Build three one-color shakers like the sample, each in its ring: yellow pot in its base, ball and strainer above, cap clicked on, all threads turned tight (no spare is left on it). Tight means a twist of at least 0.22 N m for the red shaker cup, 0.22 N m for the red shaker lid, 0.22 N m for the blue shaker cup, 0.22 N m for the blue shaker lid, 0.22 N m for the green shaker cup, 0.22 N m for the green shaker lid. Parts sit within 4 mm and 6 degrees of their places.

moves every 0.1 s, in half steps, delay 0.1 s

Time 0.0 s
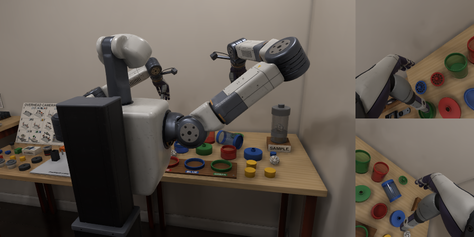C518 R564562535499600500524500597096t515488623i521606624m504606625r487607622l472604602e578519430 L479580582500600500477500403096t515512623i521394624m504394625r487393622l472396602e398565542

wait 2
Li501500500r500511501l500502501
Li502500500m501500500r500542494l502524507
Li502500500m502500500r502563467l506554496
Lr503550448l507560468
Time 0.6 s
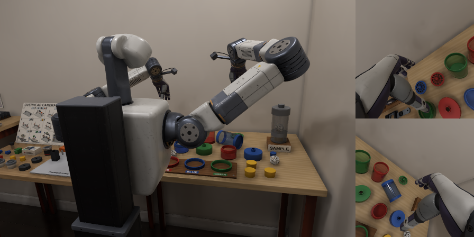C518 R564562535499600500524500597096t515488623i521606624m504606625r487607622l472604602e578519430 L479580582500600500477500403096t515512623i522395624m505394625r487424620l473412608e398565542

Ll505537455
Ll501510465
Ll500500486
Lt500499500i501502501m500501500r500499495l500499494
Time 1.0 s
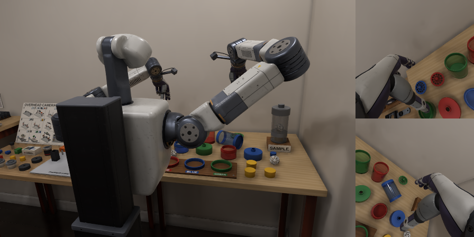C518 R564562535499600500524500597096t515488623i521606624m504606625r487607622l472604602e578519430 L479580582500600500477500403096t515512623i523394624m506394625r490461571l478461564e398565542

L504508494t500497501i500504501m500502500
L510520488t500491503i500506502m500504501r500500496l501500497
L522542473t500498501i500501500m500502500r500500499l500500499
L534566458t500501500i500498500
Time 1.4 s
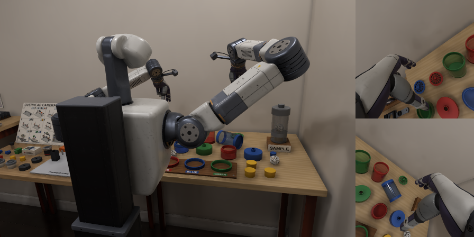C518 R564562535499600500524500597096t515488623i521606624m504606625r487607622l472604602e578519430 L480583580500600500477500403094t515507625i523399626m506397626r490460566l479461559e398566542

L544586445
L548594440
L549596437e528550496
L551598435e534548494
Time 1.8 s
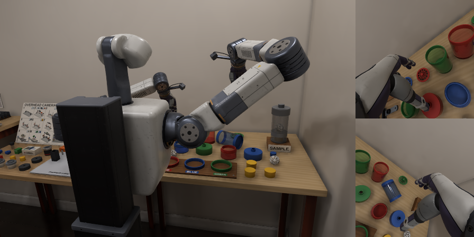C518 R564562535499600500524500597096t515488623i521606624m504606625r487607622l472604602e578519430 L489600569500600500477500403096t515510624i524397625m506397625r490460566l478461559e402575542

L545592443e533546492
L539588449e533546490
L527570464e518538491
L514546480500502500500
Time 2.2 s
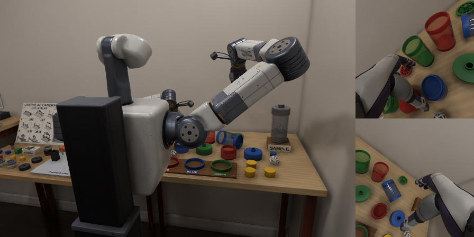C518 R564562535499600500524500597096t515488623i521606624m504606625r487607622l472604602e578519430 L498619558500600500477500403096t515510624i524397625m506397625r490460566l478461559e409585540

L506526493
hold
hold
hold
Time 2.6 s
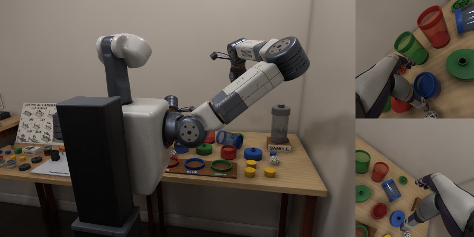C518 R564562535499600500524500597096t515488623i521606624m504606625r487607622l472604602e578519430 L499623556500600500476500403096t515510624i524397625m506397625r490460566l478461559e411588540

hold
L498502501
L498514501
L500530500
L500550500
L500562500
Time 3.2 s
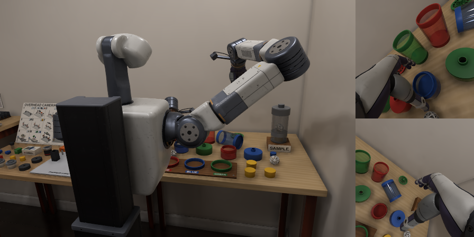C518 R564562535499600500524500597096t515488623i521606624m504606625r487607622l472604602e578519430 L499626556500600500476500403096t515510624i524397625m506397625r490460566l478461559e410590539

L500554500
L500538500
L500518500
hold
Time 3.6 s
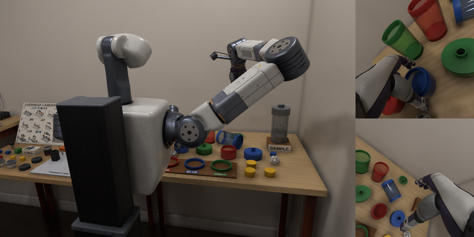C518 R564562535499600500524500597096t515488623i521606624m504606625r487607622l472604602e578519430 L499636556500600500476500403096t515510624i524397625m506397625r490460566l478461559e410595538

L500500500
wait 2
Lt500494501i500506501m500505500
hold
Li500505500m500505500
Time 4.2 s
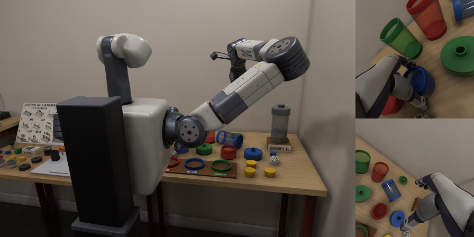C518 R564562535499600500524500597096t515488623i521606624m504606625r487607622l472604602e578519430 L499637556500600500476500403092t515507624i523401626m506399625r490460566l478461559e409596538

Lt500498500i500503499m500505500
Li500503500m500505500
Lt500503499i500504500m500505500
Lt500506499i500505500m501505500
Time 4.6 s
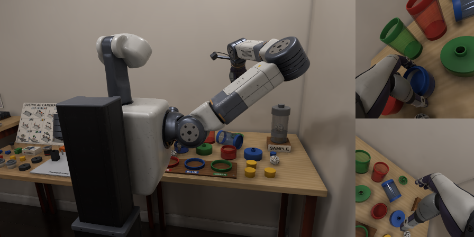C518 R564562535499600500524500597096t515488623i521606624m504606625r487607622l472604602e578519430 L499637556500600500476500403082t515503625i523405626m506406625r490460566l478461559e409596538

Lm501505500
Li500504500m500505500
Li500505500m500505500
Lm500505500
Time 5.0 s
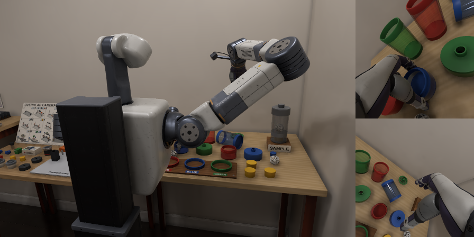C518 R564562535499600500524500597096t515488623i521606624m504606625r487607622l472604602e578519430 L499637556500600500476500403082t515509624i523411625m506412625r490460566l478461559e409596538

Li500504500m500505500
Li500505500m500505500
Lm500499500
Lt500497501i501500500m500501500
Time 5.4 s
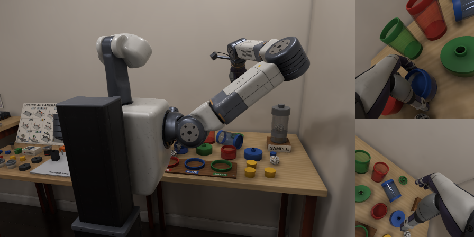C518 R564562535499600500524500597096t515488623i521606624m504606625r487607622l472604602e578519430 L499637556500600500476500403079t515510624i523416625m506416625r490460566l478461559e409596538

Lt500487503i500503500m500505499r500500499l501500499
Lt500476504i499509499m500510498r500500497l501500497
Lt500470503i499514499m500514497
L500494500t501473503r500500497l501500497
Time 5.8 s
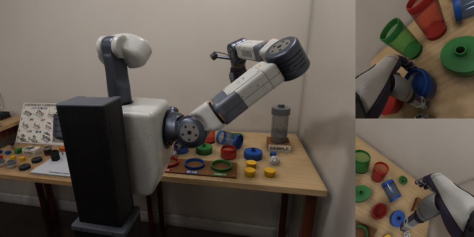C518 R564562535499600500524500597096t515488623i521606624m504606625r487607622l472604602e578519430 L499637556500600500476500403075t515506625i524416625m506416625r490460564l479461557e409596538

L500482500m499515497r500500497e498486505
L502462495500506500500r500500497l500500498e499472509
L505442485500516500500i498514499r500500497l500500498
L513440461500528500500
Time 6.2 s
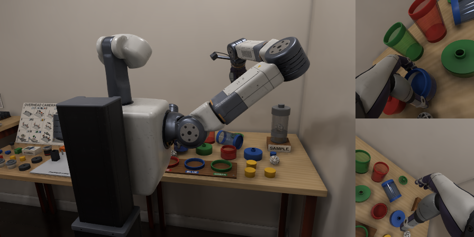C518 R564562535499600500524500597096t515488623i521606624m504606625r487607622l472604602e578519430 L499632556500600500473500404074t515505625i524416625m506416625r491460561l479461555e409593538

L523456430500542500500m500515497r500499497l500499498
L532476401500550500500
L536490384498554501500
L538498377498554501500t500475502r499499499l500499499e528502496
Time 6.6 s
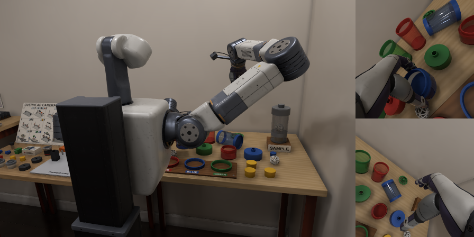C518 R564562535499600500524500597096t515488623i521606624m504606625r487607622l472604602e578519430 L504624540500600501447500415074t515505625i523416626m506416625r491460558l479460552e410590539

L541500374498556501500e537498495
L538506388500550500500
L531516405500542500500r500499499l500499499
L521522435499528498500
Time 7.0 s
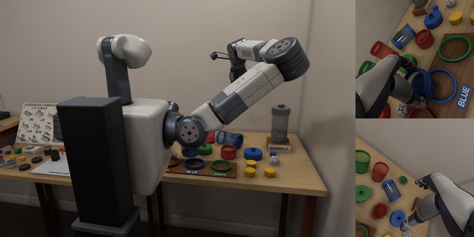C518 R564562534499600500524500597096t515488623i521606624m504606625r487607622l472604602e578520430 L512625517499600501420500440073t515504625i523416626m506416625r490459557l478459552e417590538

L509524467497514499500
L502518489t499476502r500498499
hold
L500502500500500500500
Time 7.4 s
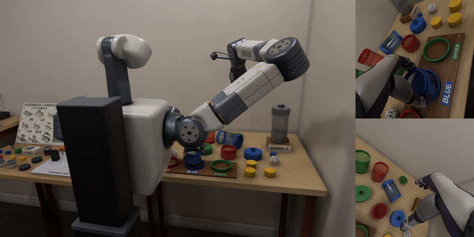C518 R564562535499600500524500597096t515488623i521606624m504606625r487607622l472604602e578520430 L514629510500600500415500448073t515504625i523416626m506416625r490457556l478458551e420593537

hold
hold
L505504502
L508510504
L508522504
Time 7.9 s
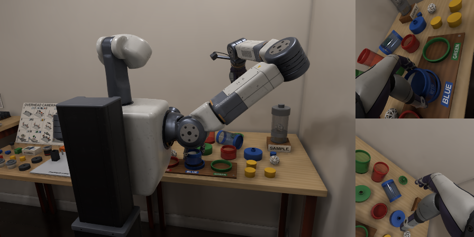C518 R564562535499600500524500597096t515488623i521606624m504606625r487607622l472604602e578520430 L514629510500600500415500448073t515504625i523416626m506416625r490457555l478458551e420593537

L506528504
L503526503
L501518502
L500510500
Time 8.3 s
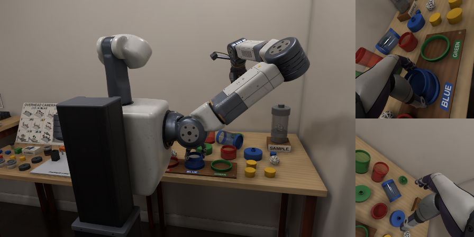C518 R564562535499600500524500597096t515488623i521606624m504606625r487607622l472604602e578520430 L515634511500600500414500448073t514504625i523416626m506416625r490457555l478458551e420596536

Lt501477502
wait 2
Lt500488502i499507500m500507499
L500498500t499500500i500499500m500499500
Lt500502500i500498500m500498500
Lt500503499i500496500m500496500
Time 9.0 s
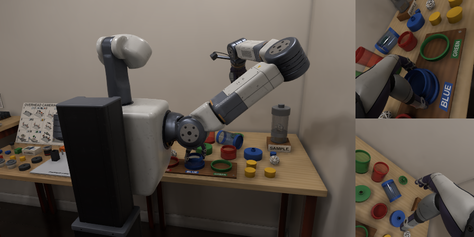C518 R564562535499600500524500597096t515488623i521606624m504606625r487607622l472604602e578520430 L515635511500600500415500448076t514506625i523415626m506414625r490457555l478458551e420597536

Lt501504499i500485500m500484500r500501502l500501501
L500498500t501504499i500484500m500481500r500504504l501503503
L500490500i500490499m500487499r500501505l500501504
L500478500i500496499m500496499r500501503l500501503
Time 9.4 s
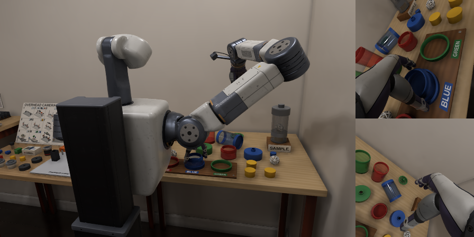C518 R564562535499600500524500597096t515488623i521606624m504606625r487607622l472604602e578520430 L515635511500600500415500448096t515511623i523399626m506397626r490459558l478460553e420596536

L500454500t500498501m500501500r500499505l501501505e507472506
L500428500e510456509
L500410500l501500504e512446510
L499408498r500500502
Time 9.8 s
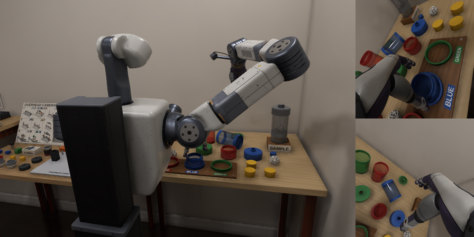C518 R564562535499600500524500597096t515488623i521606624m504606625r487607622l472604602e578519430 L515624511500600500415500448096t515510624i523397625m506397625r490459564l479461558e421591537

L499424498
L500450500r500501501
L501476502
Lr500501501
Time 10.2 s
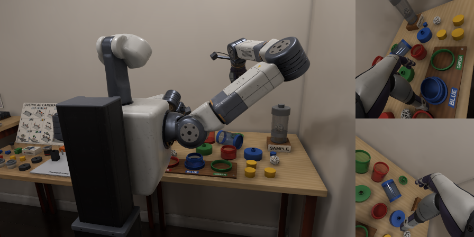C518 R564562534499600500524500597096t515488623i521606624m504606625r487607622l472604602e578519430 L515610511500600500415500448096t515509624i523397625m506397625r490459565l479461560e423583538

hold
L500500500
hold
R500496500 L500498500
R500488500e500488500 L500488500e500486500
R500474500e500474500 L500474500e500472500
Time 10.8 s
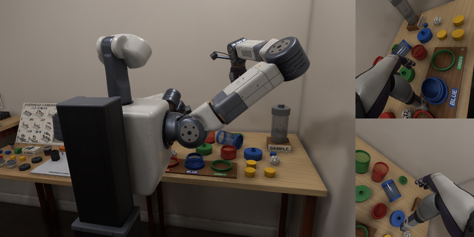C518 R564562535499600500524500597096t515488623i521606624m504606625r487607622l472604602e578519430 L515609511500600500415500448096t515509624i523397625m506397625r490460566l479461560e423582538

R500460500e500460500 L500460500e500458500
R499450498e500454500 L499450498e500452500
R500444500e498450501 L500444500e502448499
R500446500e498450501 L500446500e502450499
